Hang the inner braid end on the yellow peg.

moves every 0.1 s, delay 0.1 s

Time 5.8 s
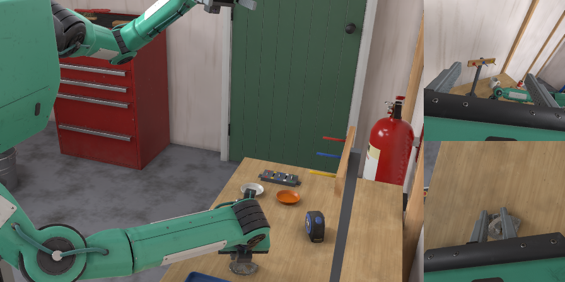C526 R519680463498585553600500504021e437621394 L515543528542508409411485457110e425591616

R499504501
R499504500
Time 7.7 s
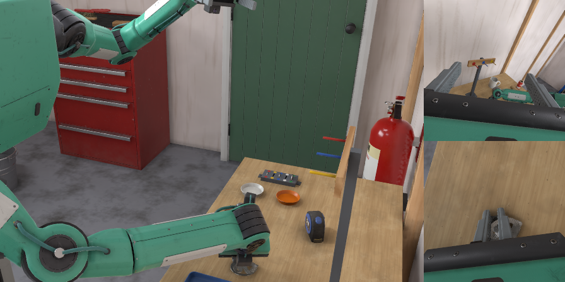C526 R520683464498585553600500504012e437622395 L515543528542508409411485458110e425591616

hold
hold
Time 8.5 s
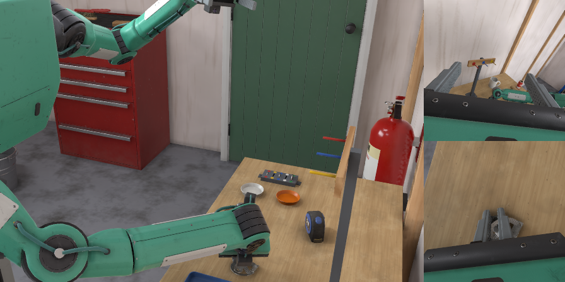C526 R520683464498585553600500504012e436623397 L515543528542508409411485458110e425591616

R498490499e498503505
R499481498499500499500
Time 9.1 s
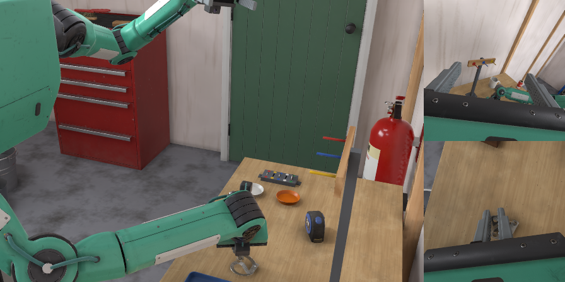C526 R520673463509584554599489500012e430628390 L515543528542508409411485458110e425591616

R499474497505506483500
R500475496505506483500e477516488
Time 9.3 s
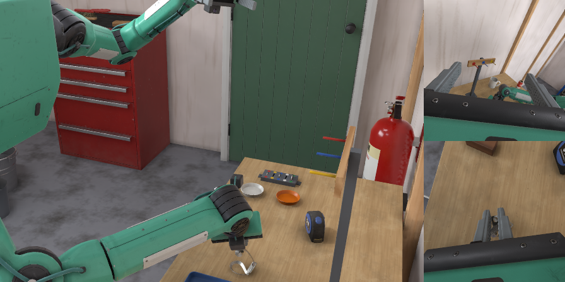C526 R520667463522580556597477495012e425631385 L515543528542508409411485458110e425591616

R500476495506506483500
R499477495507506483500
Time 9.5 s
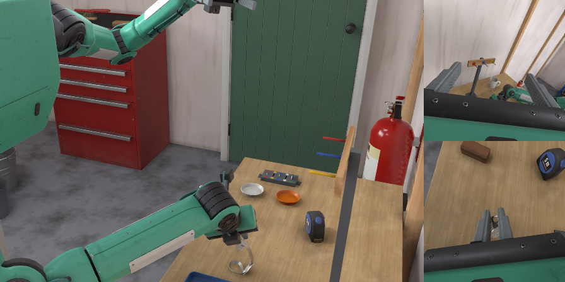C526 R520662462534575557593465490012e420635383 L515543528542508409411485458110e425591616

R500477494507506483500
R500477494507506483500
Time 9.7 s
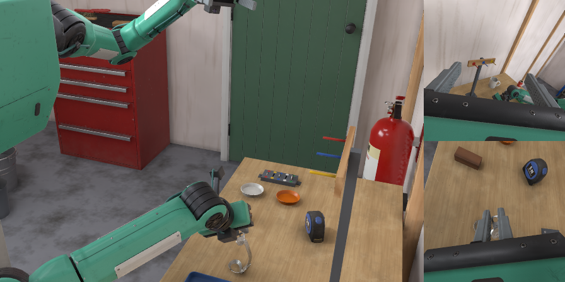C526 R520657461545567559588455484012e415638381 L515543528542508409411485458110e425591616

R500477493508506484500
R500478492509506484500
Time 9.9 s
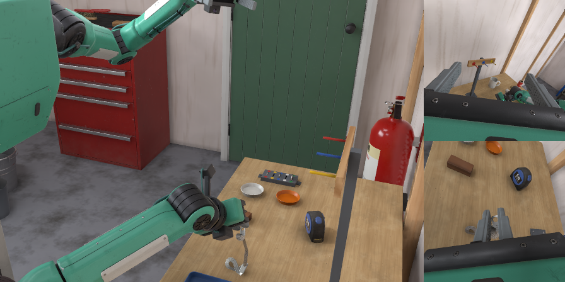C526 R520652459555557560581446477012e410641379 L515543528542508409411485458110e425591616

R500478492510506484500
R500478491510506484500e476514508
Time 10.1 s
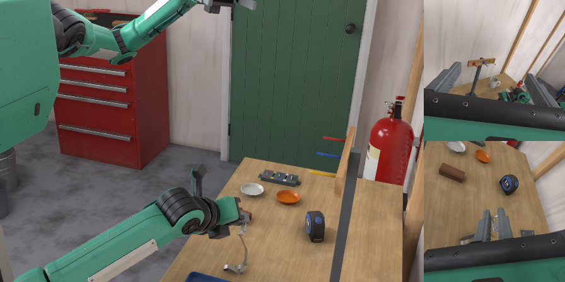C526 R520648458564546561573439470012e405643379 L515543528542508409411485458110e425591616

R500479491511505485500e478513510
R501479490511505485500e482509505
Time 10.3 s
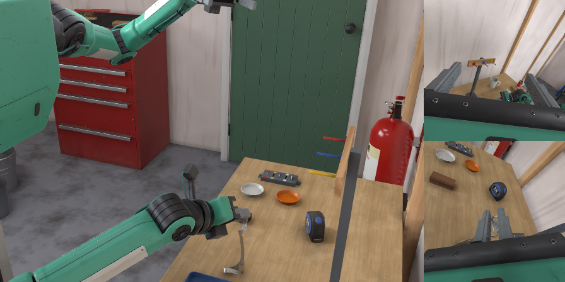C526 R521643456571534562564433462012e400646381 L515543528542508409411485458110e425591616

R502480489512506486500e486505499
R501480489512506486500
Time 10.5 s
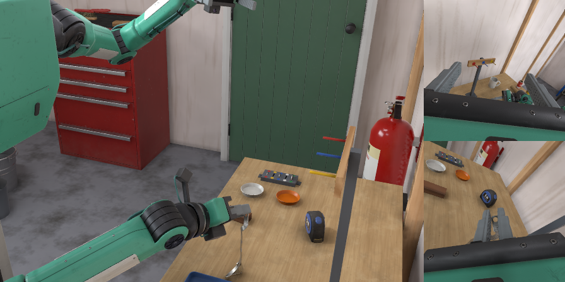C526 R521639454576521561556430455012e397647381 L515543528542507409411485458110e425591616

R501479489513505487500
R501479489513505487500
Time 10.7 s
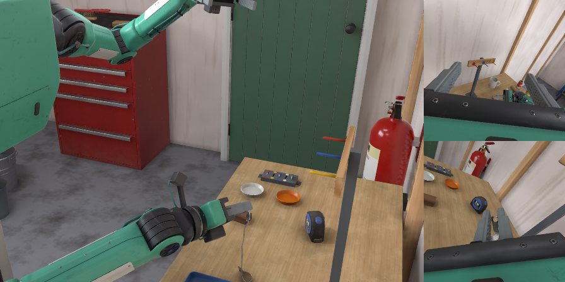C526 R522635452580508559547430446012e395647379 L515543528542508409411485458110e425591616

R502479487514505488500
R503480486514506488500
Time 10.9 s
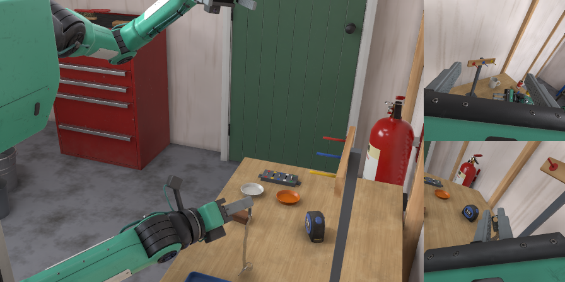C526 R522631449583495556538432437012e396645373 L515543528542508409411485458110e425591616

R504481484515506489500
R503481484515506490500
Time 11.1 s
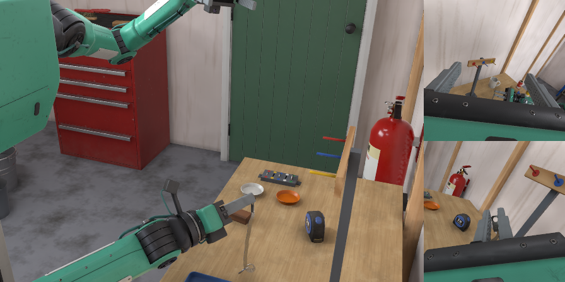C526 R524627446584482551530436429012e400640366 L515543528542508409411485457110e425591616

R503480484515507491500
R503480485515507492500
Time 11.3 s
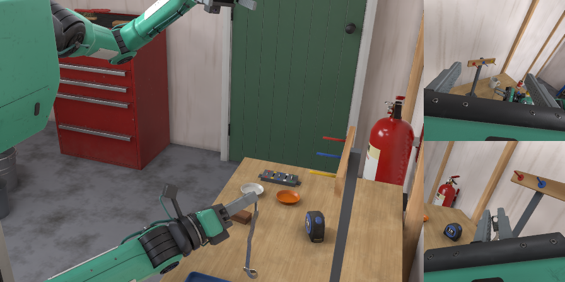C526 R525623443585471545523443421012e402638364 L515543528542508409411485457110e425591616

R504480484516508492500
R506481483516509493500
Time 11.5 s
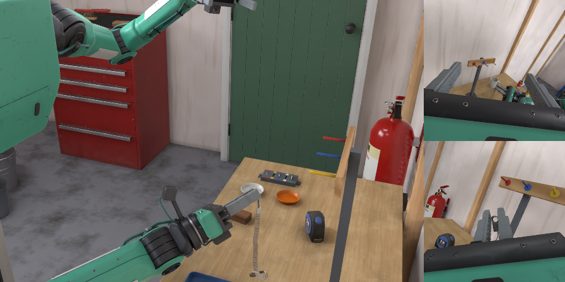C526 R526619439585462537515451414012e403639367 L515543528542508409411485458110e425591616

R507482483515510495500
R507483482515511496500
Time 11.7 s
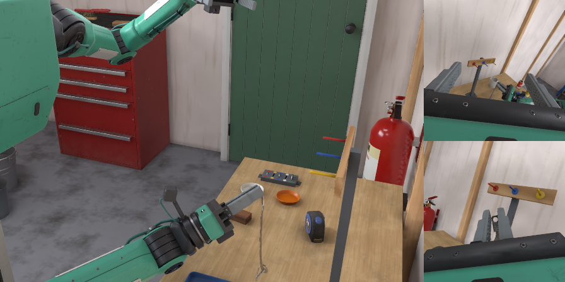C526 R527615436585454526507461408012e403641371 L515543528542508409411485457110e425591616

R507484483514513496500
R508485484513514497500
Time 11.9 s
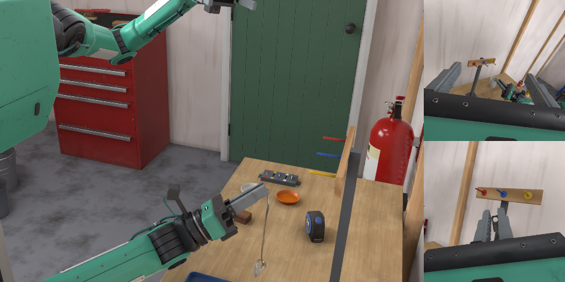C526 R529612432585450514499471404012e403643377 L515543528542508409411485457110e425591616

R508486486512514498500
R508487488510513499500
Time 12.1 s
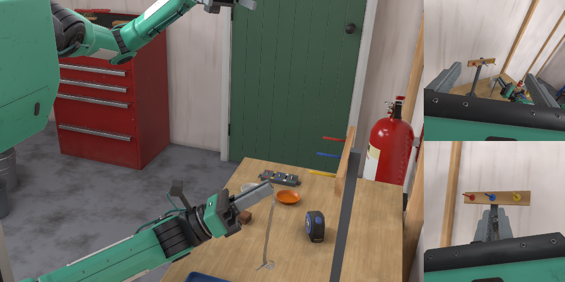C526 R531609429585448500488480403012e404645385 L515543528542508409411485457110e425591616

R508489490507513499500
R507491492506512499500
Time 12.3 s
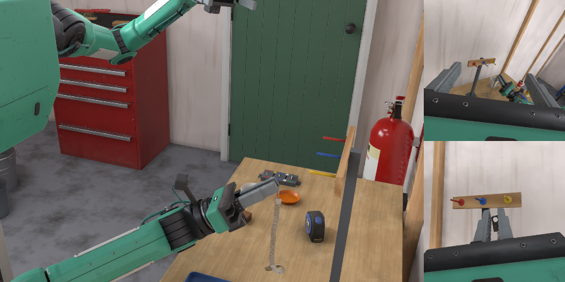C526 R534606427584448489479487403012e406646392 L515543528542508409411485457110e425591616

R505493494504509499500
R504494496503507500500
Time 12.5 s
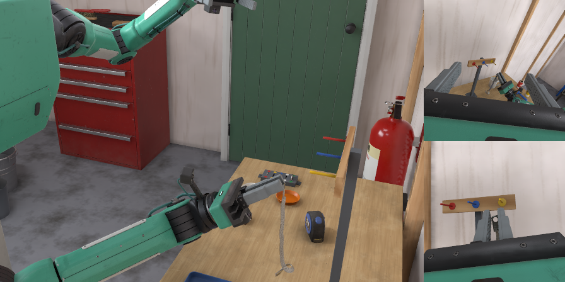C526 R535605426583448480471491405012e407646397 L515543528542508409411485457110e425591616

R503495497502505500500
R501496498501504499500
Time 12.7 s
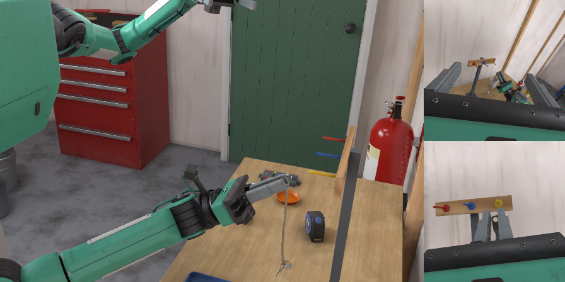C526 R536604425582448475466492406012e408645399 L515543528542508409411485458110e425591616

hold
hold
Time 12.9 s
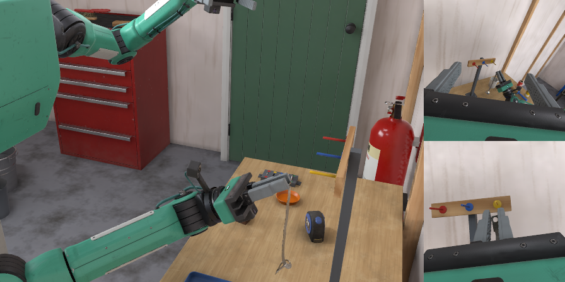C526 R537603425581448473464493407012e409645400 L515543528542508409411485457110e425591616

R499499499
hold
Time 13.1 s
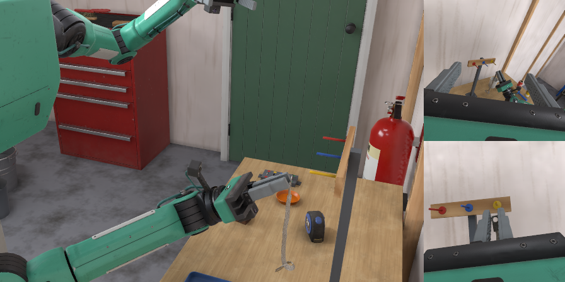C526 R537603425581447473464493407012e409645400 L515543528542508409411485457110e425591616

hold
hold
